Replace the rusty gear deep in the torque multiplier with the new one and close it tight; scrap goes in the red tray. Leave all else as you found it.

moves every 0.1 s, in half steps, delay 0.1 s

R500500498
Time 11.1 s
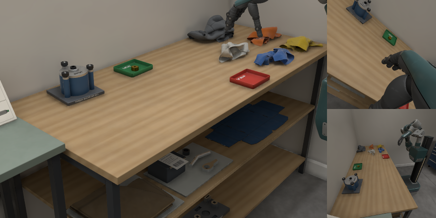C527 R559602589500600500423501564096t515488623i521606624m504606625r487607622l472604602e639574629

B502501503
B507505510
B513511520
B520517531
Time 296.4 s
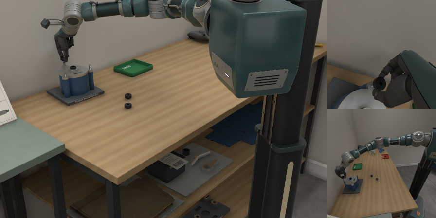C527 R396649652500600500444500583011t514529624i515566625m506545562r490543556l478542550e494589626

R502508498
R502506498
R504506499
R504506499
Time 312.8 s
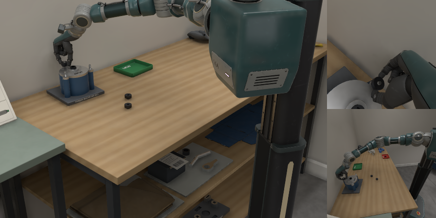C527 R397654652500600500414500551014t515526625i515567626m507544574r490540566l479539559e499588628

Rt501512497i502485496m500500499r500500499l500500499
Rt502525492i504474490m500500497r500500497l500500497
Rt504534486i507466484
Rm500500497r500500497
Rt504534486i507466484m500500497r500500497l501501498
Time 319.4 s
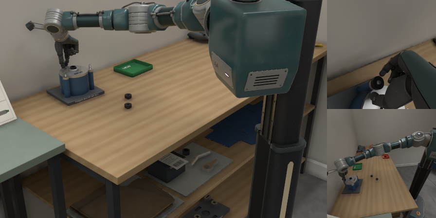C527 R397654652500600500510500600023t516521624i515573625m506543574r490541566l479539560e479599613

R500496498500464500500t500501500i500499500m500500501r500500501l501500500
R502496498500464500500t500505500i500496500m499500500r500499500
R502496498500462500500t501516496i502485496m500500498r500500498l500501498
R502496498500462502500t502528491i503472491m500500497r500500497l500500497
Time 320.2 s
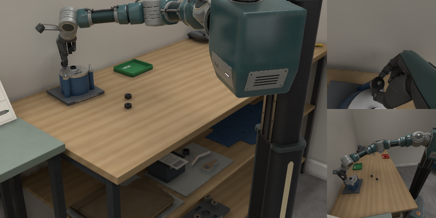C527 R397654652500600500458500591015t515526624i515569625m506543573r490540565l479539559e491594623

R493498481500480500500t500500501i499500500
R488498468500492502500t500502500i500499500
R514498486
R549498513i500499500
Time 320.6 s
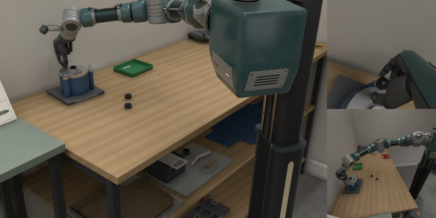C527 R395654648500600500443500582020t515522625i515572626m506543574r490540566l478539560e493593624

R556498516
R544498506i499491499
R508498517i500490499
R477502537t499495501
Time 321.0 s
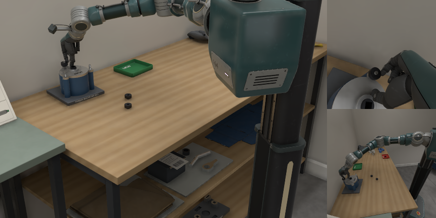C527 R403653651499600500443500582016t516527624i515573626m506543574r490540566l478539560e500586629

R451502519i500499500
R443500488t500499500i500501500
R454496485
R472496496t504507500
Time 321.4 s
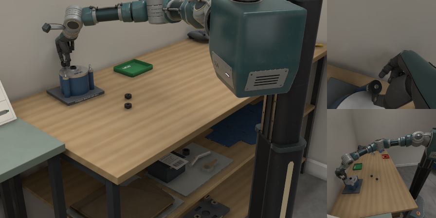C527 R396654655500600499443501582021t512520625i515569625m506543574r490540566l478539560e492594623

R503498490t502508499
R530498476502498500500t501506499
R533494482502488500500t500502500
R519496493500478500500t499499500
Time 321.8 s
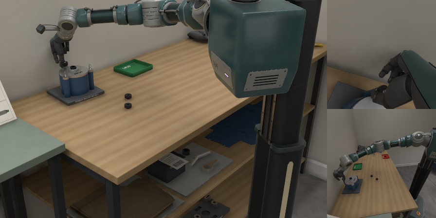C527 R393654651500600500443500582017t516525624i515570625m506543574r490540566l478539560e491595623

R508498501498472500500
R506500503500470500500
R510498503500472502500t500499500
R512498504500472502500
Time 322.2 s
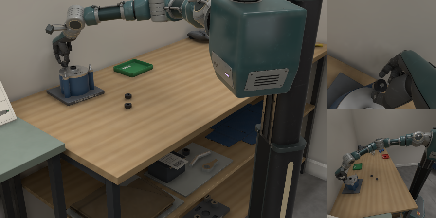C527 R395654651500600500428500570018t515524624i515570625m506543574r490540566l478539560e496591626

R510496503500470500500
R508498503500472500500
R506498501500484500500
hold
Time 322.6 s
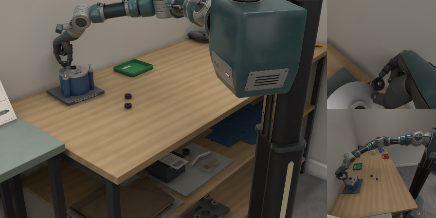C527 R397654652500600500415500553018t515523624i515570625m506543574r490540566l478539560e499588628

hold
hold
Rt500505500i500495500
hold
Ri500495500
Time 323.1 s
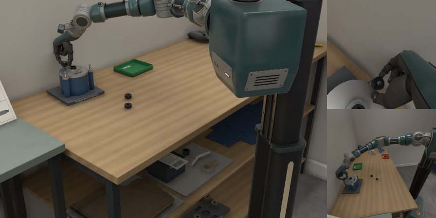C527 R397654652500600500414500551017t515524624i515569625m506543574r490540566l478539560e499588628

Rt500504500i500499500
Rt501510498i502488497m500500499r500500499l500500499
Rt502520493i503478492m500500497r500500497l501500497
Rt503528489i505470488
Rt503528489i505470488m500500497r500500497l501501497
Rt503529488i505470487m500500497r500500497l501501497
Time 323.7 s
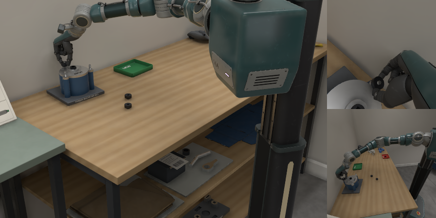C527 R397654652500600500414500551010t515529624i515565625m506543572r490540563l479539557e499588628

Ri506470487m500500497
Rt504531487i505468485m500500497r500500497l500500498
Rm500500497l500500498
Ri506468486m500500497r500501497l500500498
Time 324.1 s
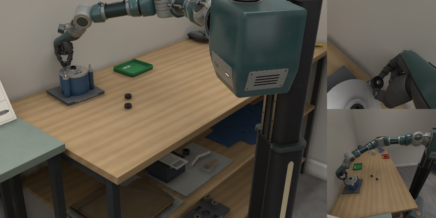C527 R397654652500600500414500551009t514530624i515565625m506543568r490540560l479540554e500588628

R503498494500506502500m500500497l500501498
R503498494500518502500
R501498494500526500500m500501498r499501498l500501499
R501498494500530500500
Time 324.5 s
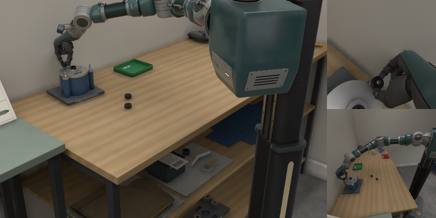C527 R397654652499600500417499556009t513530624i515565625m506543565r490541557l479541552e499588628

R503498494500532500500e481508491
R503498494500532500500t509530487m500501499r500502499l500501499
R503498494500530500500
R503498494500530500500t512530488
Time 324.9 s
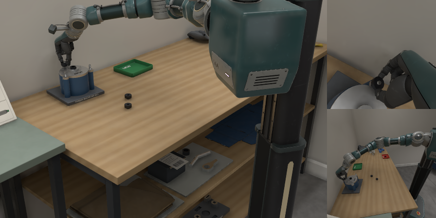C527 R397654652499600500432500573009t509531623i516565625m506545563r490542556l478542551e497589627

R503498494498532500500
R503498494498532500500t514530487
R503498494500526500500
R504498499500494500500
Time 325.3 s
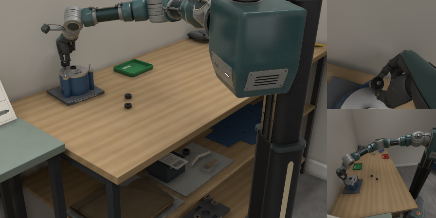C527 R397654652499600500450500587009t509531623i516565625m506545563r490543555l478542551e493592625

R502498498
hold
hold
hold
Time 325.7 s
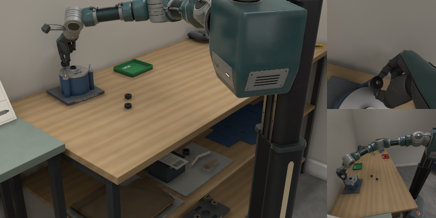C527 R397654653500600500447500585009t512530624i516564625m506545563r490543555l478542551e494592625

R502498498500500500500t513531486i505470486
hold
hold
Rt509531486i505473488
hold
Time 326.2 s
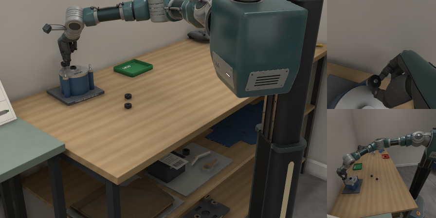C527 R399654653500600500448500585007t517531623i516561624m506545562r490543555l478542551e494592625

hold
Rt505522492i503482493
Rt501507498i500495498
Rt500499500i500501500
Rt501499500i500501500
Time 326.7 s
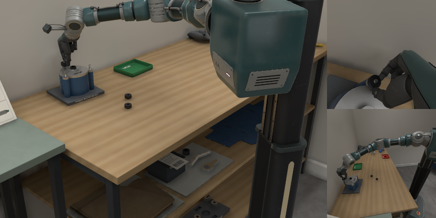C527 R398654653500600500448500585008t516530624i515562624m506545563r490543555l478542551e494592625

Rt502499500i500501500
Rt503499500
Rt503495500i501504500m500500502r500499502l500499501
Rt501488500i501513500m500498504r500498504l500499503
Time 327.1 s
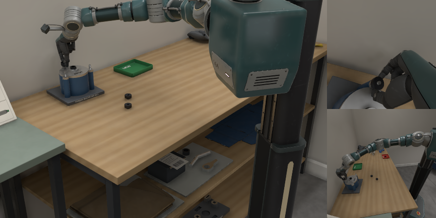C527 R397654652500600500447500585014t516526624i515566625m506545563r490543556l478542551e494592625

Rt499488500i500515500m500500506r500496505l501497504
Rt498493500i499509500m500500506r500498506l501498505
Ri499501500m500500506l500499502
Rt499501500m500499505l500500502
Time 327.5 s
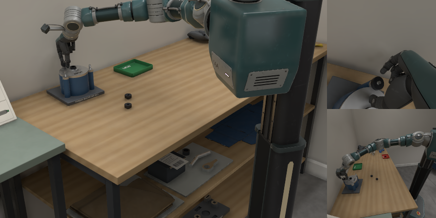C527 R397654652500600500447500585032t516515624i515580625m506544569r490540562l478539556e494592625

R504492499r500500502l500500502
R503470496m500500502r500500502
R503450494r500500502l501500502
R512446490r500500502l501500502
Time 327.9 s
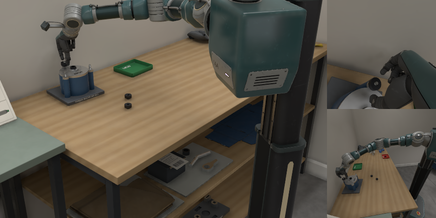C527 R397650652500600500448500585030t515516624i515578625m506544574r490540565l478539558e494591625

R527456482
R549472468
R569488455500498502500
R582500447
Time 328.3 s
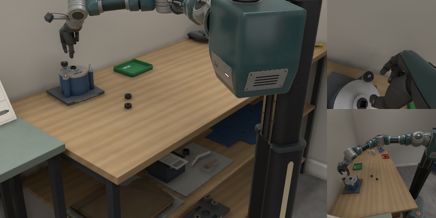C527 R404643647499600500447500585030t515516624i515578625m506544574r490540566l479539559e500584629

R589508442
R589510438
R588514438500498498500
R587522441
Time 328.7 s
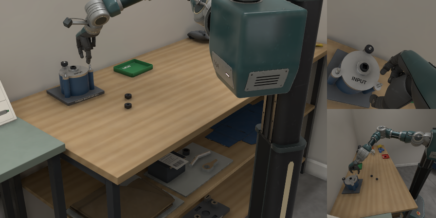C527 R423644635499600500446499584030t515516624i515578625m506544574r490540566l479539559e512567633

R585532443
R578544446498498500500
R574556450
R571564453500498498500
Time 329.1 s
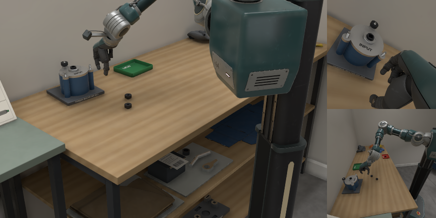C527 R440652623499600500445499584030t515516624i515578625m506544574r490540566l479539559e518558632

R569566453500498498500
R567568453
R563564454500498500500
R554552463
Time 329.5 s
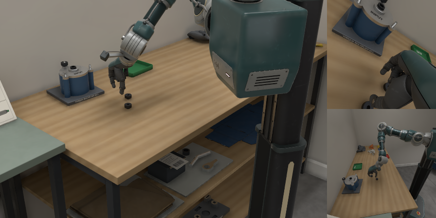C527 R455667614500600500444500583030t515516624i515578625m506544574r490540566l479539559e516561633

R540538471
R522520485
hold
R502500498
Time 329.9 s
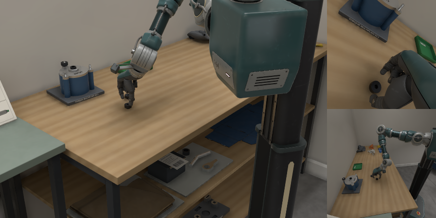C527 R462674609500600500444500583030t515516624i515578625m506544574r490540566l479539559e513566633

hold
hold
hold
R500498500
R500500500
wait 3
R502500498t500504500i501496500
R504504499t501515498i502485498m500500498r500501498l500500498
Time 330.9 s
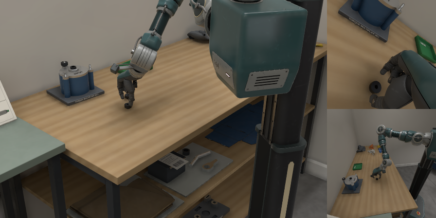C527 R462674609500600500444500583030t515516624i515578625m506544574r490540566l479539559e513566633

R506508501t500506500i501494500m500499500r500500499l500499500
R506508501t499497501i499503501m500500501r500500501l500500501
R504508499t499492501r500500501l500500501
R504508499
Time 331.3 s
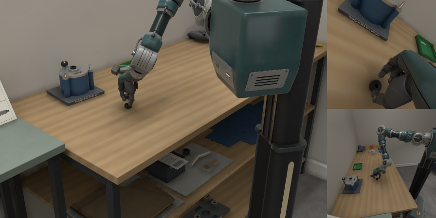C527 R462675609500600500444500583019t515523624i516571625m506543574r490540566l479539559e513567633

R504508499i500502500
R502508498
R502508498
R502508500
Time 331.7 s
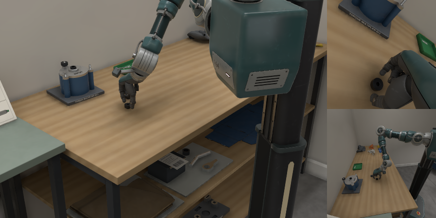C527 R463677609500600500444500583027t515518624i515576626m506544575r490540566l478539559e512569633

R500508498
R500506498
R502506498
R502506498
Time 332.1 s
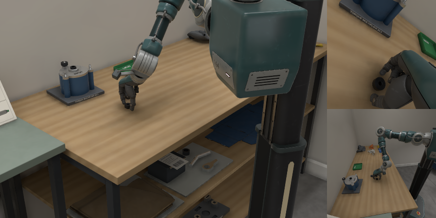C527 R463679609500600500444500583027t515518624i515576625m506544575r490540566l478539559e511570633

R502508498
R502498498
hold
hold
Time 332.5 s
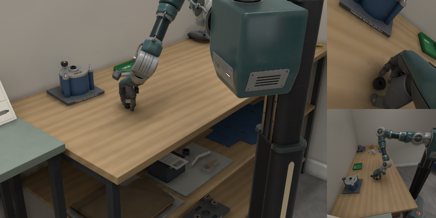C527 R463680609500600500444500583027t515518624i515576625m506544575r490540566l478539559e511570633

R500500498
hold
hold
Rt501505500i500495500
hold
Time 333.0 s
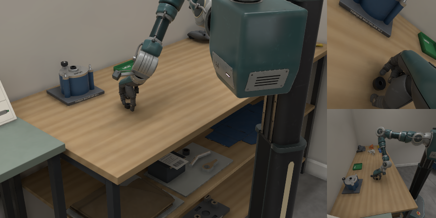C527 R463680609500600500444500583027t514518624i515576625m506544575r490540566l478539559e511570633

Ri500495500
Rt500504500i500495500
Rt500504500i500495500
Ri500495500
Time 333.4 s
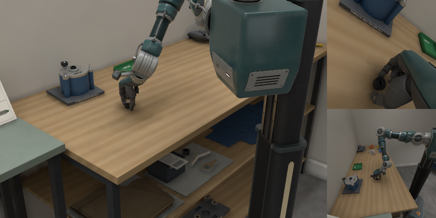C527 R463679609500600500444500583019t515523624i515570626m506544575r490540566l478539559e511570633

Rt500504500i500494500
Rt500504500i500494500
Rt500504500i500494500
Rt500502500i500496499
